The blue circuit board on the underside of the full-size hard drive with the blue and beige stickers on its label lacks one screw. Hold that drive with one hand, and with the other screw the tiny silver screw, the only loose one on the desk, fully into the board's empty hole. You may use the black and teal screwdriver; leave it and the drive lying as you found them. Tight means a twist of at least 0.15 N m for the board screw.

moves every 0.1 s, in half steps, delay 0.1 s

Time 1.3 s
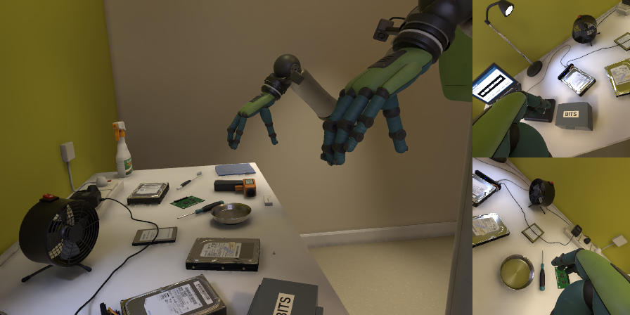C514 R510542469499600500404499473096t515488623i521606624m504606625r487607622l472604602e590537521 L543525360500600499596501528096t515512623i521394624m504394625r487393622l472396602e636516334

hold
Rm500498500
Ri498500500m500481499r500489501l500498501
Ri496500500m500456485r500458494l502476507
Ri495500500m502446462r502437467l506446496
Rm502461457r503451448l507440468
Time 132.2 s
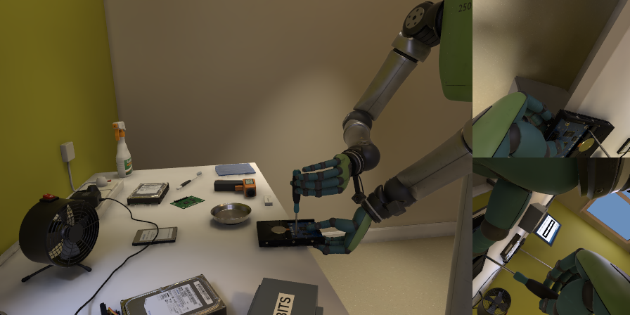C514 R531557418401508489511498401013t514530626i521558624m504558623r488566622l473570609e600542527 L540592425404505529500402519010t516469626i522443624m504446621r488448621l472438609e605510360

R495498507498454499500 Lr501499498
R493500506501452498500 Lr499500499
R495506507503454497500e546530485 Lr498501501
R495504507501454498500e519516480
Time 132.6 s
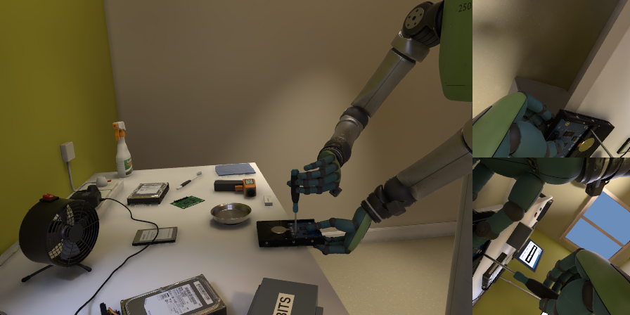C514 R530557418410508456544498410013t514530626i521558624m504558623r488566622l473570609e602541534 L540592425404505529500402519010t516469626i522443624m504446621r489447619l472438609e605510360

R496498505498452499500e485498483
R493498506498452499500e461486484
R492498503500452500500 Lr501501500
R492498503500452500500
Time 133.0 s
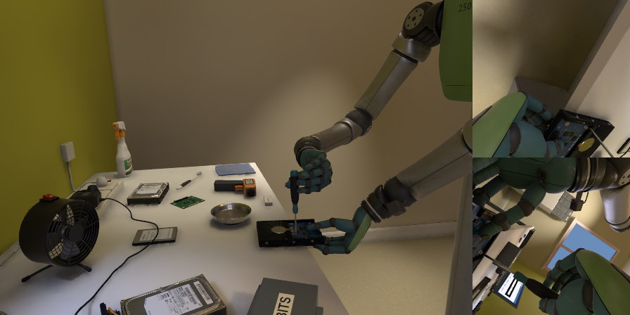C514 R530557419431509428572498431013t514530626i521558624m504558623r488566622l473570609e601542530 L540592425404505529500402519010t516469626i522443624m504446621r487447620l472438609e605510360

R492500503500450500500 Lr501501500
R493500501500452500500
R491500501501452498500
R491500501503454499500 Lm501506497r500502499
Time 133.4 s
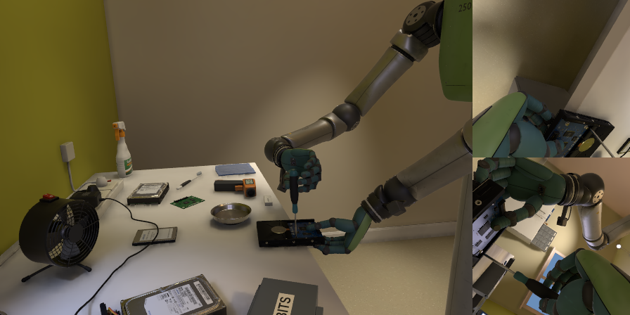C514 R529557419462508408592499462013t514530626i521558624m504558623r488566622l473570609e588535522 L540592425404506529500402519010t516469626i522443624m504446621r488447620l472438609e605510360

R494500500502456501500 Lr499502499
R496500500500464500500 Lm500506497
R496500498501476498500 Lr499501499
R498502499503488499500
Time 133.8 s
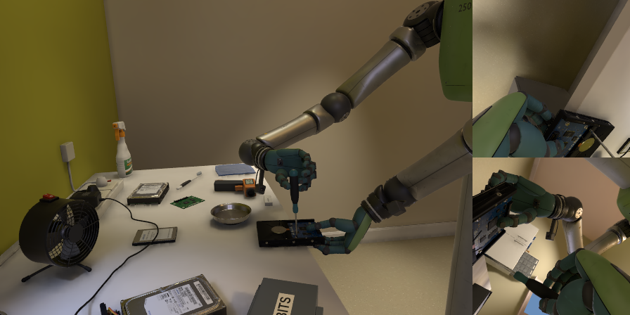C514 R529557419493508401600498492013t514530626i521558624m504558623r488566622l473570609e575525506 L540592425404506529500402519010t516469626i522443624m505446621r487448620l472438609e605510360

hold
Lr501501499
Lr502501500
hold
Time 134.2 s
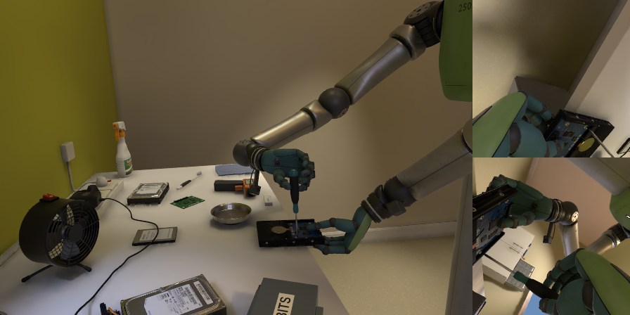C514 R529558419498509400600498498013t514530626i521558624m504558623r488566622l473570609e573522502 L540592425404505529500402519010t516469626i522443624m504446621r487448620l472438609e605510360

R500502500
Lr501501500
R500498500 Lr500501500
R500494500 Lr499501500
R500494500
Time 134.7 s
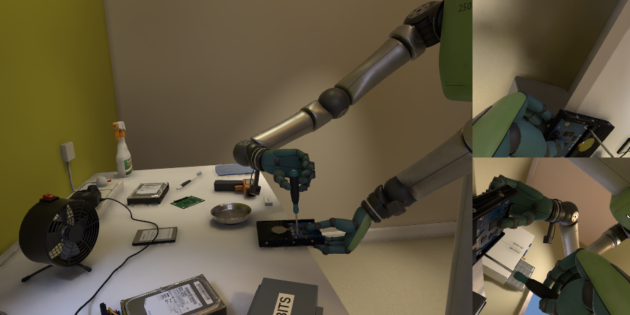C514 R529557419498509400600498498013t514530626i521558624m504558623r488566622l473570609e573522502 L540592425404505529500402519010t516469626i522443624m504446621r489447620l472438609e605510360

Lr498501499
hold
Lr499501498
Lr501501499
Lr502501499
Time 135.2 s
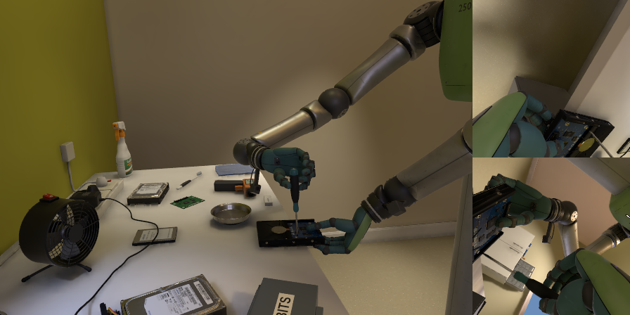C514 R529557419498509400600498498013t514530626i521558624m504558623r488566622l473570609e573522503 L540592425404505529500402519010t516469626i522443624m504446621r486448619l472438609e605510360

Lr502501500
R497500501 Lr502501501
Lr501502501
R497500501
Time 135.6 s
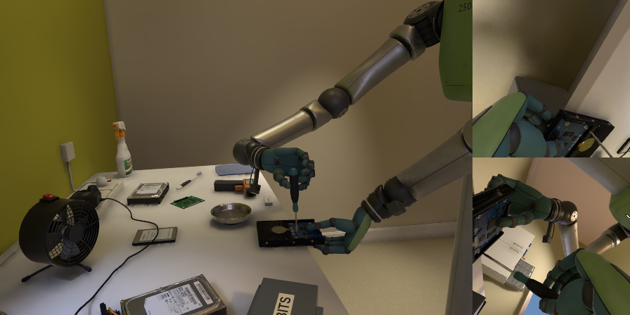C514 R529557419498509400600498498013t514530626i521558624m504558623r488566622l473570609e573522503 L540592425404505529500402519010t516469626i522443624m504446621r489447620l472438609e605510360

Lr499502500
Lr498501499
Lr498501498
Lr498499498
Lr500500498
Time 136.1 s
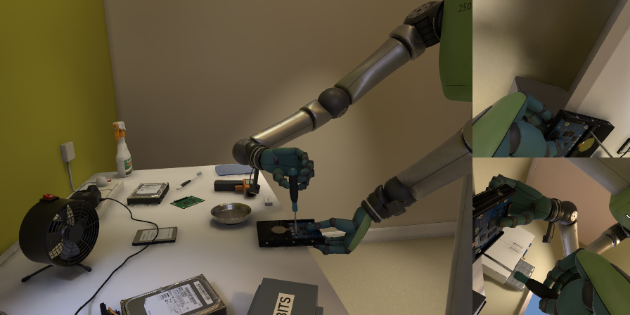C514 R529557419498509400600498498013t514530626i521558624m504558623r488566622l473570609e573522502 L540592425404506529500402519010t516469626i522443624m504446621r487448620l472438609e605510360

Lt500477492r501500499
R500502500 Lr502500501
R500504500 Lr502501501
R500504500 Lt500477493r501501501
